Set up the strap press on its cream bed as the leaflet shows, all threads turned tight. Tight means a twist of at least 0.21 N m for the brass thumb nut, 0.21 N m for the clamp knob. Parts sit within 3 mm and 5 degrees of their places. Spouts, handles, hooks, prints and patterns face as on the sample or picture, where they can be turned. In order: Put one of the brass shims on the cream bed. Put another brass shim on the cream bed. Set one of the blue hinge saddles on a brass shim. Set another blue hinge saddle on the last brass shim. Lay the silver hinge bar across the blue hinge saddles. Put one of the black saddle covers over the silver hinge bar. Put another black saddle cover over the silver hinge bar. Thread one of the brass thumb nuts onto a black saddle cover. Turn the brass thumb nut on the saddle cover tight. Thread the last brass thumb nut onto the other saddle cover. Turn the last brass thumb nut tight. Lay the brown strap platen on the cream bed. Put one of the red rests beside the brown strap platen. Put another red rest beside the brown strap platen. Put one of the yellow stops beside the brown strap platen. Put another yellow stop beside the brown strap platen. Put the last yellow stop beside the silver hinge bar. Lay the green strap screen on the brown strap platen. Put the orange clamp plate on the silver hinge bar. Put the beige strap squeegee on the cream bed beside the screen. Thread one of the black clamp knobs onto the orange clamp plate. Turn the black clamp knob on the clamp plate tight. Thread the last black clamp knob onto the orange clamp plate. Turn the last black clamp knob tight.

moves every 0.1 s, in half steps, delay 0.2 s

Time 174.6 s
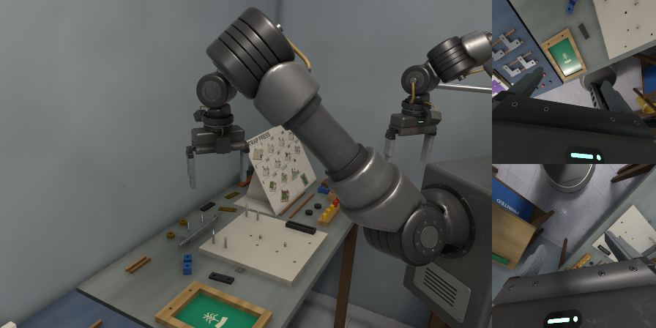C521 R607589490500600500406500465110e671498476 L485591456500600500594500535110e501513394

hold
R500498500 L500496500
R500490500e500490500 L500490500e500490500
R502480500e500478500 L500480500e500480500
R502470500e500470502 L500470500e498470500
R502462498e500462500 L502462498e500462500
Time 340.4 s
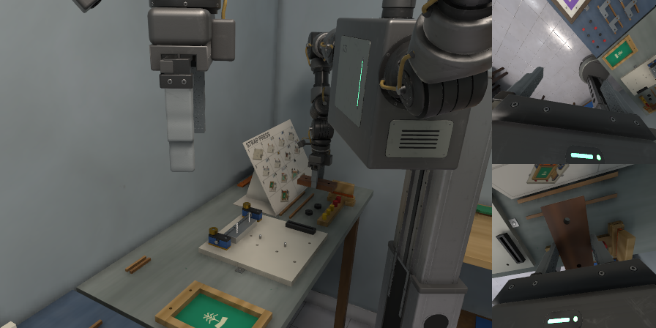C521 R568649586500600500550500587057e570525624 L486532343500600500498500600110e549453338

R433514402
R435514404
R433516402498500498500e401610449
R433518404500500498500e380608431
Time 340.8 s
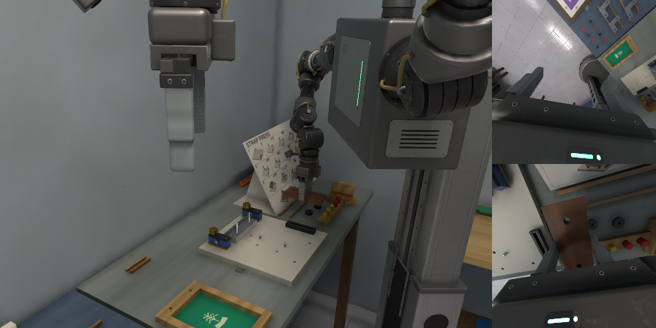C521 R553652564499600500550501587057e562543621 L486532343500600500498500600110e549453338

R432520408e374596414
R435522404e377582401
R440524407e389562397
R444524412e397540400
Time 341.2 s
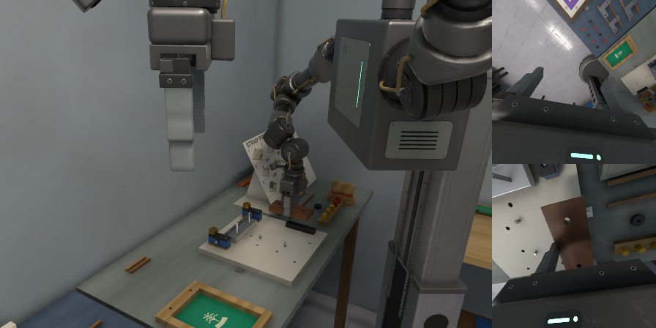C521 R538656543500600499550501587057e539566607 L486532343500600500498500600110e549453338

R450524425e419526414
R461522443500500500500e450520437
R474520461e476516460
R486518477
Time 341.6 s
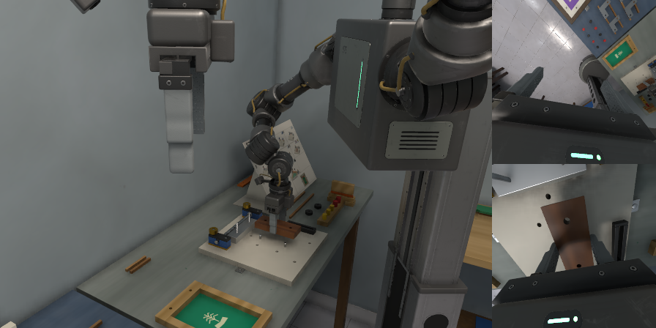C521 R527662525500600500550500587057e517576585 L486532342500600500498500600110e549453338

R493512491
hold
hold
hold
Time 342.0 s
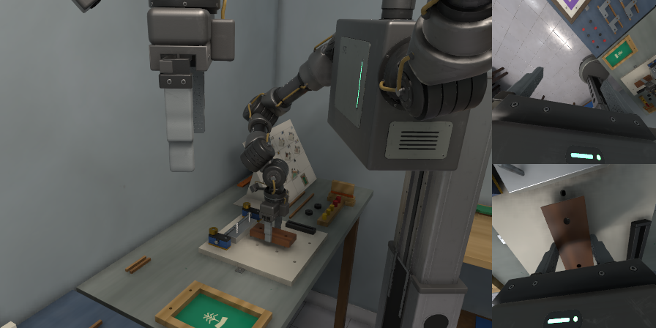C521 R524665520500600500550500587057e514579579 L486532343500600500498500600110e549453338

hold
R500502500
R500508500
R500508500
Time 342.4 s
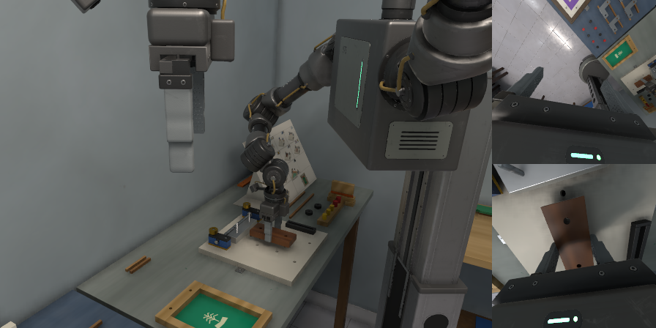C521 R524665520500600500550500587057e514579579 L486532343500600500498500600110e549453338

R502506500
R500506500
R500506500
R500506500
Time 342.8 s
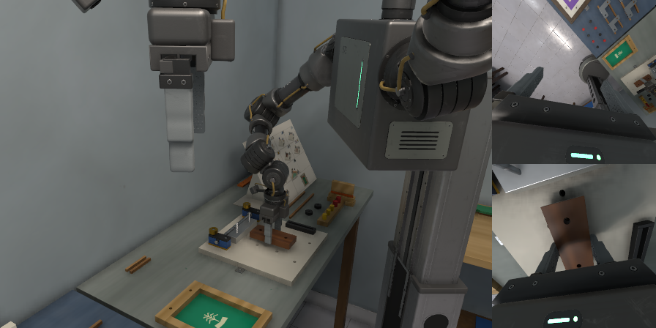C521 R524667520500600500550500587057e515579579 L486532343500600500498500600110e549453338

R500504500
R500502500
hold
hold
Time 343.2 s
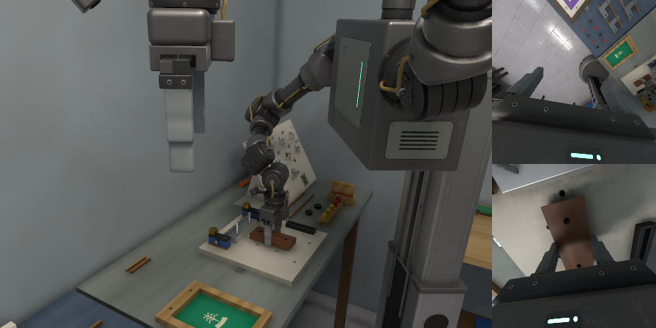C521 R524668520500600500550500587057e516580580 L486532343500600500498500600110e549453338

R500502500
R500506500
R502508500
R502506500500500500510
R500504500500500500509
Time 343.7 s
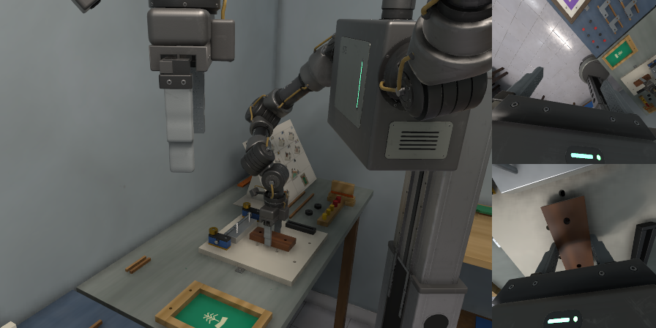C521 R524669520500600500550500587057e516580580 L486532343500600500498500600110e549453338

hold
hold
R500498500
R500494500
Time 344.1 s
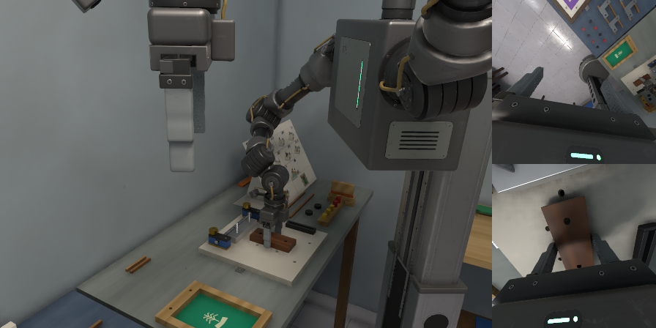C521 R524670520500600500550500587066e516581580 L486532343500600500498500600110e549453338

R500488502
R502478502
R504472503
R509472510500496500500
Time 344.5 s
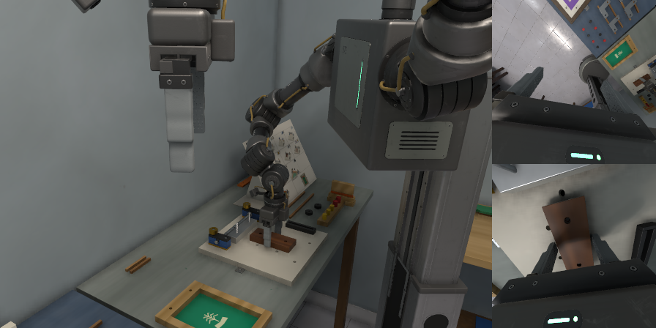C521 R524669520500600500550500587066e516580580 L486532343500600500498500600110e549453338

R519476519500490500500e492478513
R540480541500484500500e505468533
R559480560500478500500
R575484575500470500500e578480582
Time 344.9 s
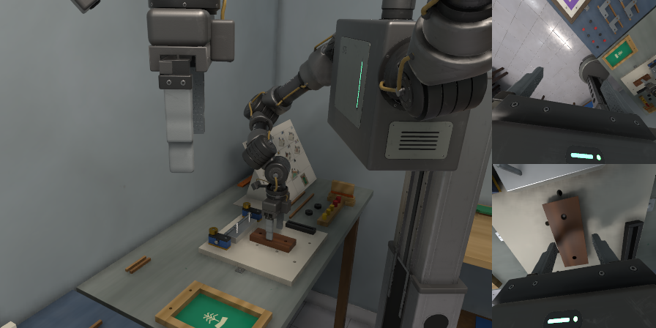C521 R526663523500600500547500588066e514577581 L486532343500600500498500600110e549453338

R585488585500462500475e610472597
R586492583500460500500
R578494578500460500500
R575494575500460500500
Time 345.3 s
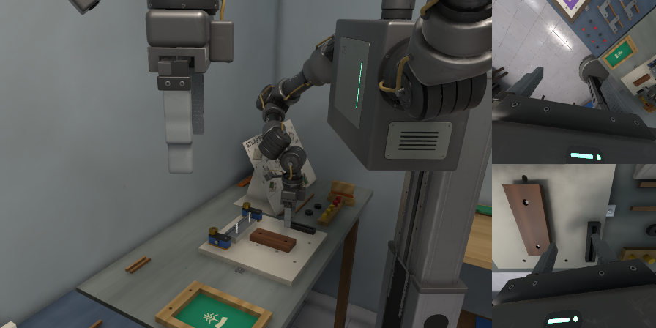C521 R541659538500600500526500596066e529571598 L486532343500600500498500600110e549453338

R573494573498460500500
R571496573498458502500
R576498579500456502500
R583498589500456502500
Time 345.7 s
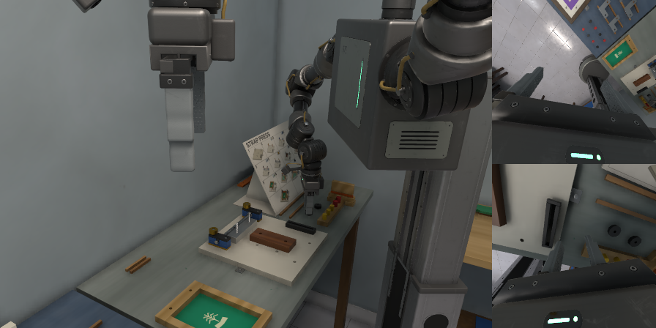C521 R558658555501600500497500600041e555557616 L486532343500600500498500600110e549453338

R583498589498460502500
R576498579500464502500
R566500568500472502500
R552500553500480500500
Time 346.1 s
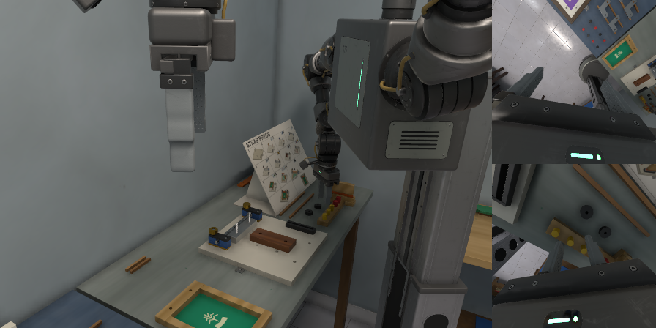C521 R575658574500600500466500594041e568542622 L486532343500600500498500600110e549453338

R535500536500488500500
R521500522500492500500
R511500510
hold
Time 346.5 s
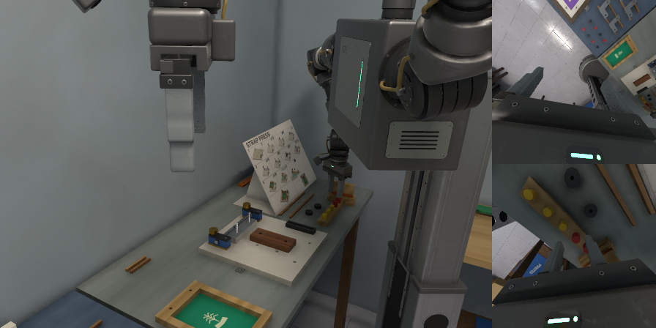C521 R587657586500600500451500587041e571537623 L486532343500600500498500600110e549453338

hold
R498508498
R498518498
R500530498
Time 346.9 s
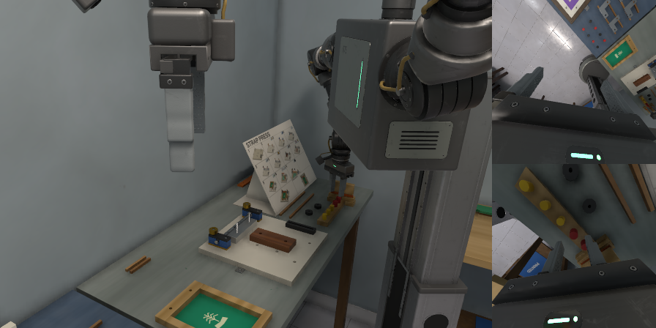C521 R588657587500600500450500586041e572537623 L486532343500600500498500600110e549453338

R502540500
R502540500
R500536500
R500524500
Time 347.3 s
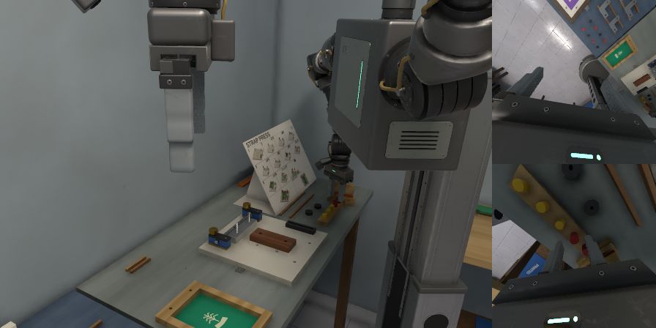C521 R588664587500600500450500586041e572542622 L486532343500600500498500600110e549453338

R500514500
R500508498
hold
hold
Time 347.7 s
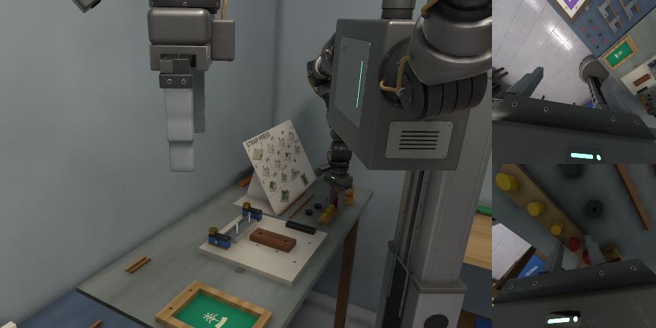C521 R588669587500600500450500587041e571547620 L486532343500600500498500600110e549453338

R500498500500500500460
hold
hold
hold
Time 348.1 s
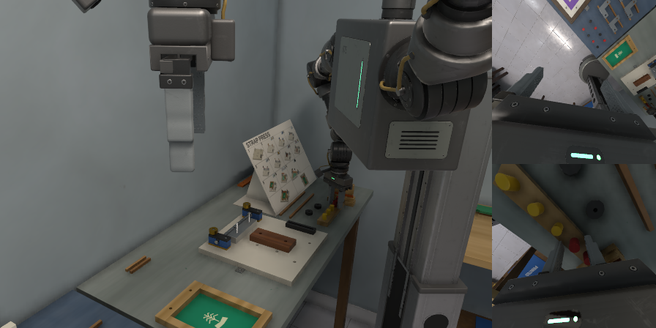C521 R588670587500600500450500587033e571548620 L486532343500600500498500600110e549453338

hold
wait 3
R500484500
R498466498
R489448480
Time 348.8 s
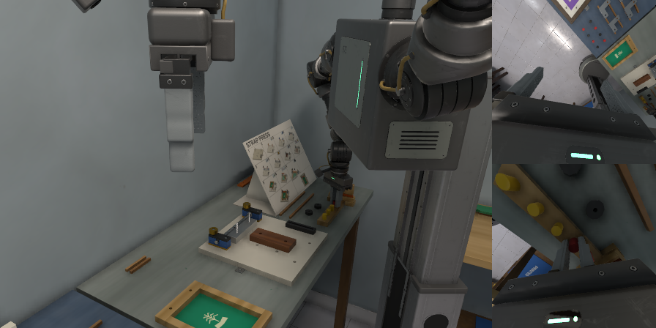C521 R588670587500600500450500587018e571548620 L486532343500600500498500600110e549453338

R475440457
R461452429
R450470409
R444484397e478554486
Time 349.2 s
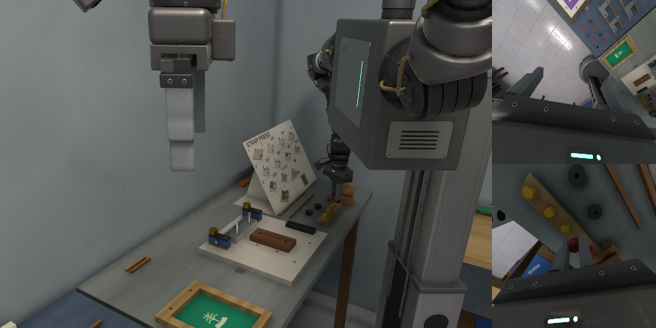C521 R586660582500600500450500587018e571540622 L486532343500600500498500600110e549453338

R442494397
R442502395
R448506398
R459506418
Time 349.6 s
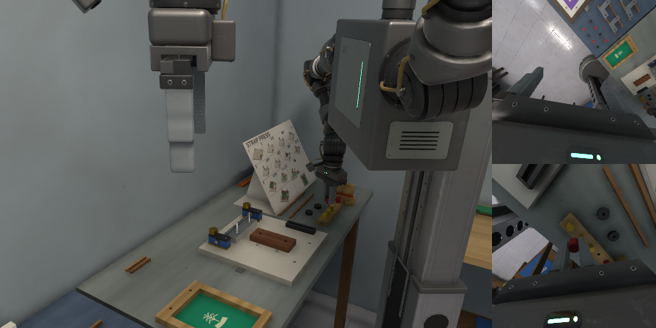C521 R575655561500600500450500587018e567550619 L486532343500600500498500600110e549453338

R469504442500502498500
R476506451
R479508456500500498500
R481508458
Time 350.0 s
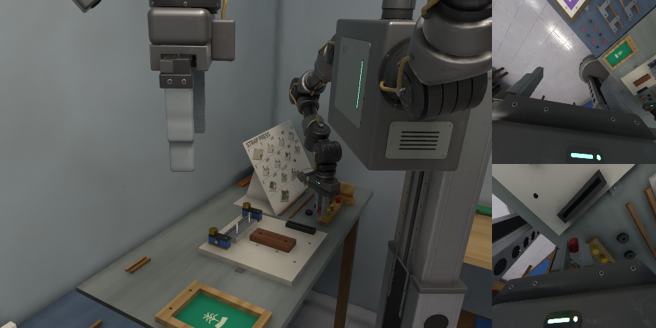C521 R565656542500600499450500587018e551567610 L486532343500600500498500600110e549453338

R476510460e328536342
R472510461504500499500e359530335
R474512459e408524357
R469514444
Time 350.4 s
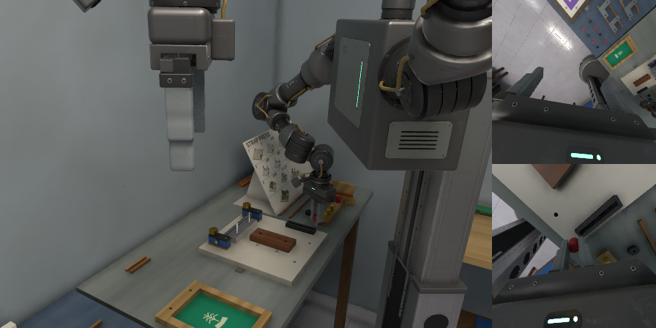C521 R559657532500600498450501587018e518576585 L486532343500600500498500600110e549453338

R458518422
R450520409
R449520402
R456516412
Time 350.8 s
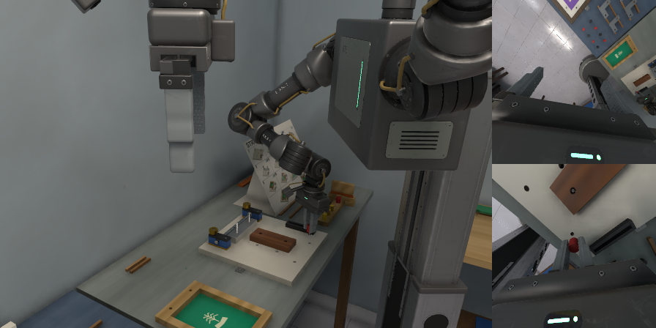C521 R552660519500600500450500587018e501580555 L486532343500600500498500600110e549453338

R461514429
R471510444
R482508465
R491504482
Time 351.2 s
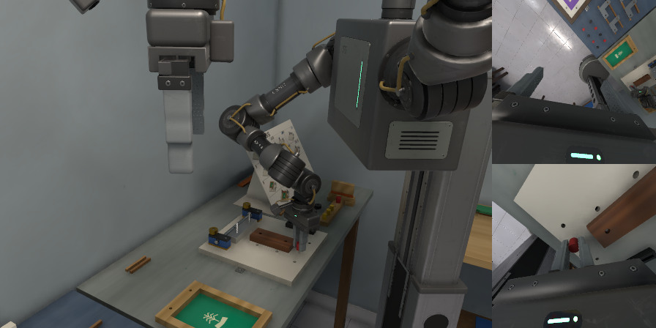C521 R541664499500600500450500587018e496579538 L486532342500600500498500600110e549453338

R497502491
hold
hold
hold
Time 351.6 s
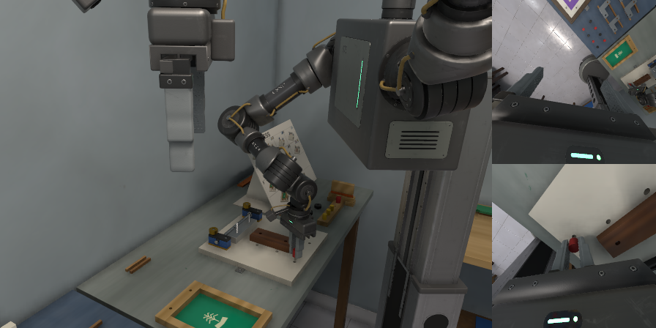C521 R539665494500600500450500587018e495578535 L486532343500600500498500600110e549453338

hold
hold
R500500502
hold
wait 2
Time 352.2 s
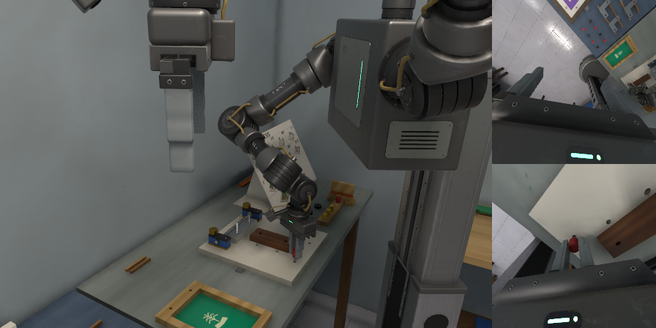C521 R539665494500600500450500587018e495578535 L486532343500600500498500600110e549453338

R500502500
R500506500
R500508500
hold
R500504502
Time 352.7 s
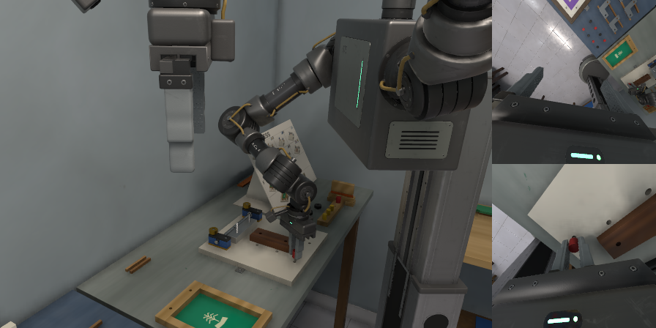C521 R539666494500600500450500587018e495579536 L486532343500600500498500600110e549453338

R500504502
R500506500
R500508500
R500508500
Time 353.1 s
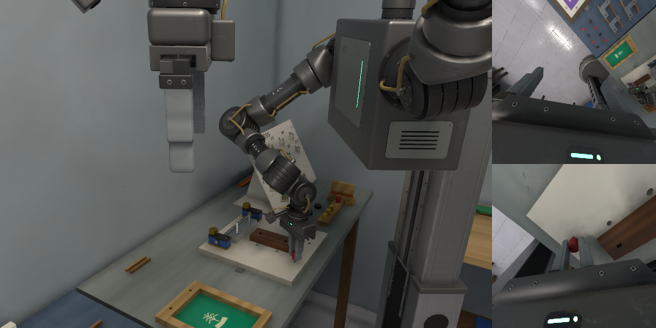C521 R539667494500600500450500587018e496579536 L486532343500600500498500600110e549453338

hold
hold
hold
R500504500
R500508500
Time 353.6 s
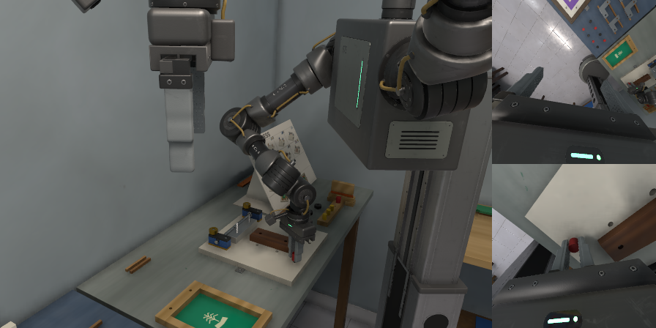C521 R539668494500600500450500587018e497580537 L486532343500600500498500600110e549453338

R500510502
R502508502500500500510
R502504500
hold
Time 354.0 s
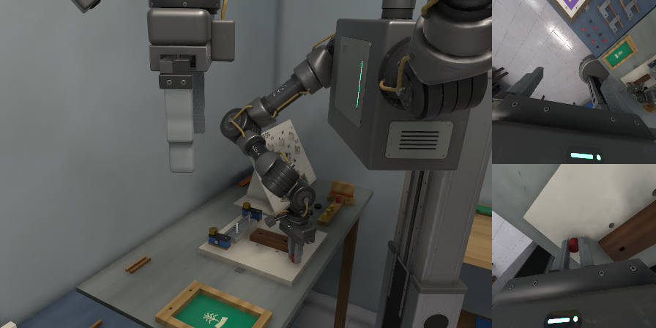C521 R538670494500600500450500587018e497581537 L486532343500600500498500600110e549453338

hold
hold
R500496500
R500488500
R500480500e488486488
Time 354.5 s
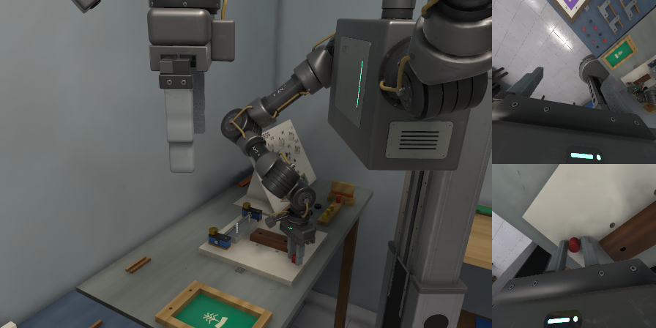C521 R539670494500600500450500587028e497581538 L486532343500600500498500600110e549453338

R500474502
R503472509
R511472520
R530476552
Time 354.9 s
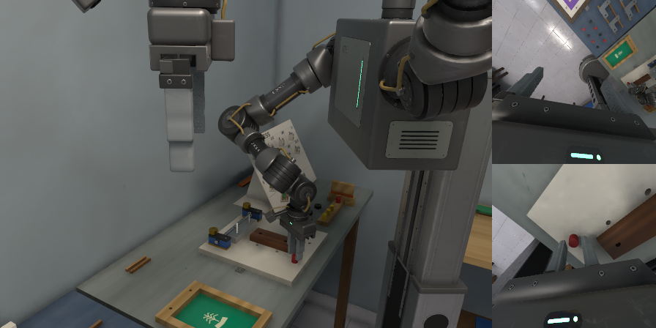C521 R539665495500600500450500587028e495578536 L486532343500600500498500600110e549453338

R547480585
R556484601
R558488603500500500513
R553494594
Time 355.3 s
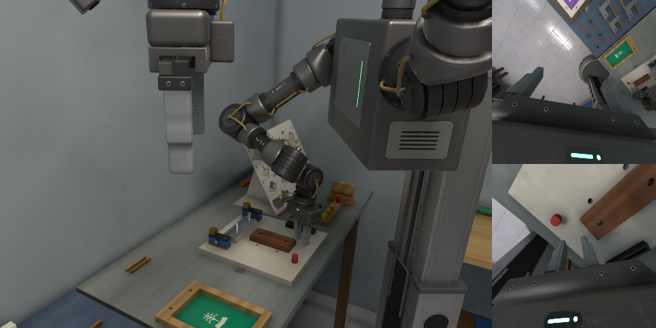C521 R546660508500600500450500587028e496578542 L486532342500600500498500600110e549453338

R547496581
R543496572
R535496557
R529498545498500500500e665472667
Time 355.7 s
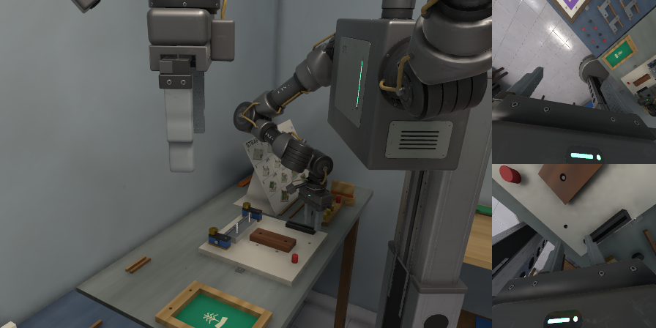C521 R557658528500600500450500587041e506580566 L486532343500600500498500600110e549453338

R525498543e690460653
R523496546e675444618
R522494550500500502500
R523496557
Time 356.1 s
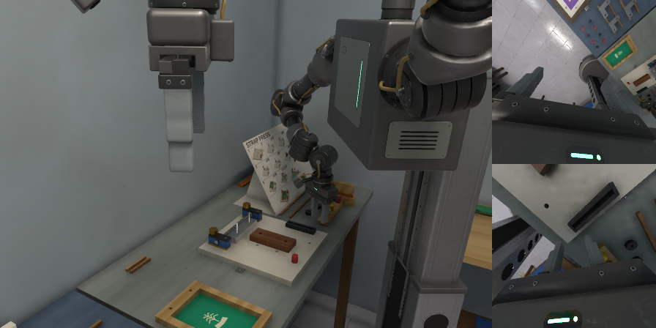C521 R564658539501600500450500587041e538575600 L486532343500600500498500600110e549453338

R524498561
R533498572
R542498588
R552500600
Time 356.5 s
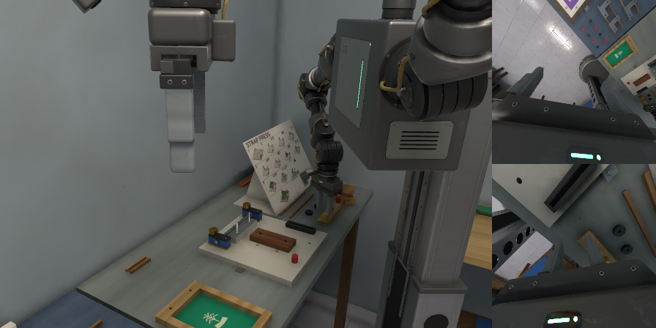C521 R571658552501600501450500587041e563561615 L486532343500600500498500600110e549453338

R558500603
R556500601
R553500596500500502500
R547500585
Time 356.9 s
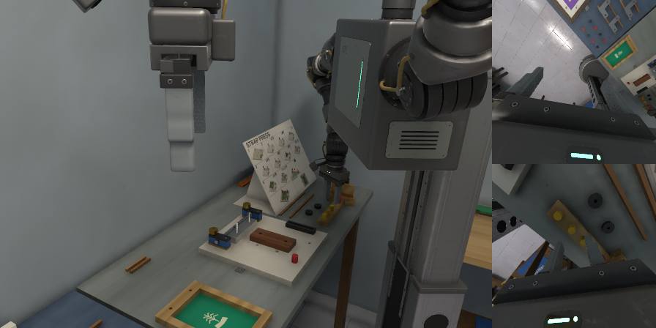C521 R582657574501600500450500587041e571544621 L486532343500600500498500600110e549453338

R541500572
R532500554
R522500536
R511502518
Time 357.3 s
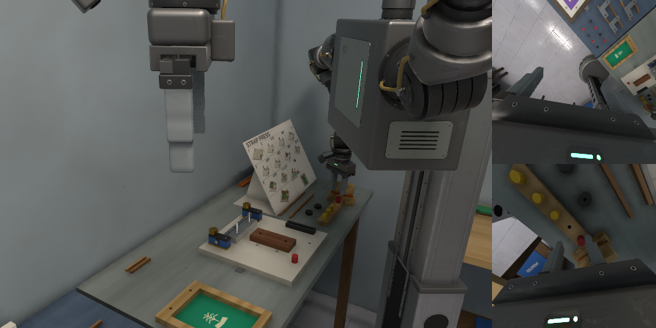C521 R592657592500600500450500587041e573536623 L486532343500600500498500600110e549453338

R503500507
R500500500
hold
hold
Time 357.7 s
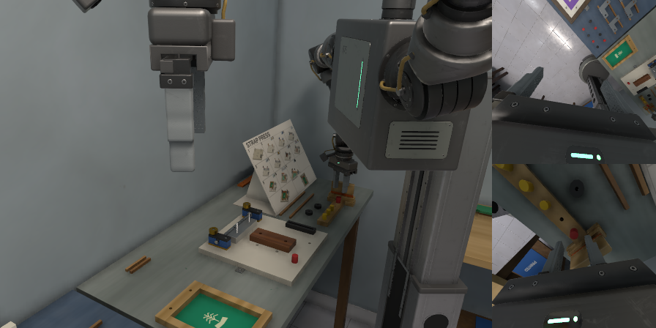C521 R594658596500600500450500587041e573534623 L486532343500600500498500600110e549453338

hold
hold
R500500498
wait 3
R500508500
R498516500
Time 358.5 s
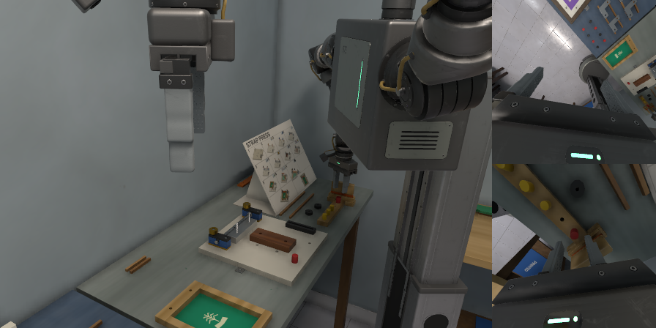C521 R594658595500600500450500587041e573535623 L486532343500600500498500600110e549453338

R498528500
R498540500
R500542500
R502536502
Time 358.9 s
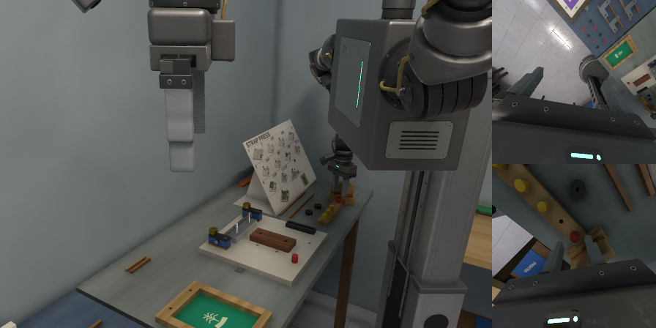C521 R593662595500600500450500587041e573538622 L486532343500600500498500600110e549453338

R500524500
R500514500
R500506500
R500502500
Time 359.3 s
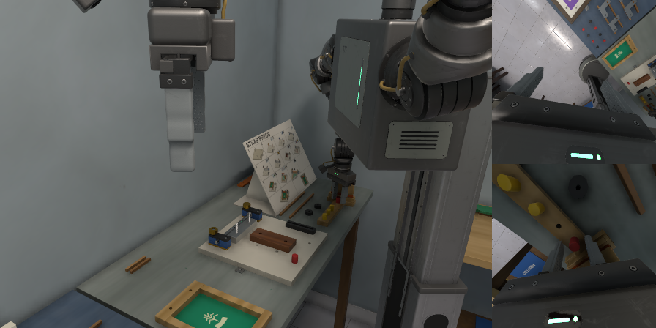C521 R593669595500600500450500587041e574544621 L486532343500600500498500600110e549453338

hold
R500500500500500500460
hold
hold
hold
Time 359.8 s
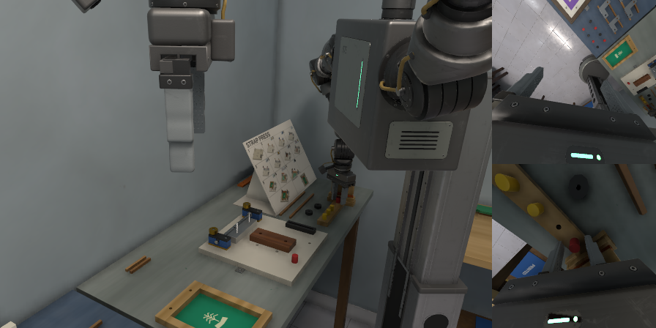C521 R593670595500600500450500587041e574545621 L486532343500600500498500600110e549453338

hold
hold
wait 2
R500496500
R500490500
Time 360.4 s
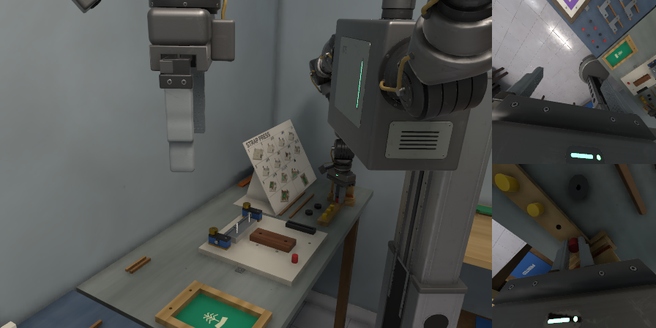C521 R593670595500600500450500587018e574545621 L486532343500600500498500600110e549453338

R500484500
R500482500
R496482497
R491486494
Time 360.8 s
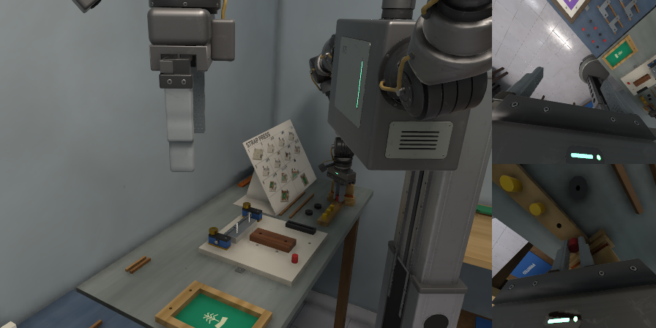C521 R593667595500600500450500587018e574544621 L486532343500600500498500600110e549453338

R483490491
R476492486
R465490476
R453486466
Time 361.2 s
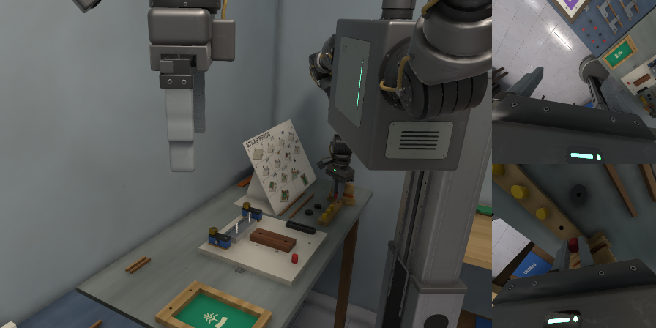C521 R591665594500600500450500587018e573541622 L486532343500600500498500600110e549453338

R434480443
R420474422
R418474407
R425476402
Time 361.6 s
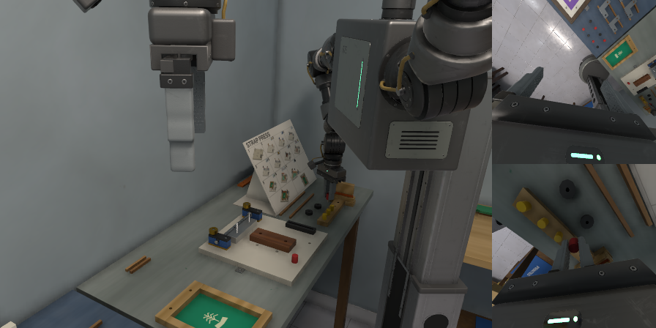C521 R579661584500600500450500587018e571539622 L486532343500600500498500600110e549453338

R434480396e462560484
R443486393500500498500
R452494399
R463500407
